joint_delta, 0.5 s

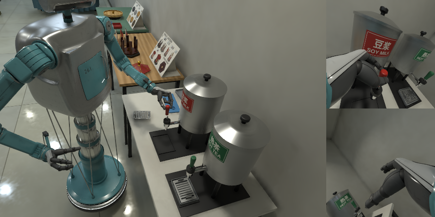R joints -43 44 -26 96 62 82 50, 220 -357 286, 90 41 13, 35 -88 32, 96, tips 15 -12 123, 21 106 124, 4 106 125. L joints 8 28 -36 112 -16 -42 118, 491 109 298, 53 -70 -47, -80 -60 0, 12, tips 14 -26 124, 16 -61 126, 6 -45 63. Torso joints 489. Base. Camera 705 -801 1036, -20 75 -63, 95 31 8

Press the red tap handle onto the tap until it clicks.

L509477495470492509497488t501490498i501509497m500500500 B500500500
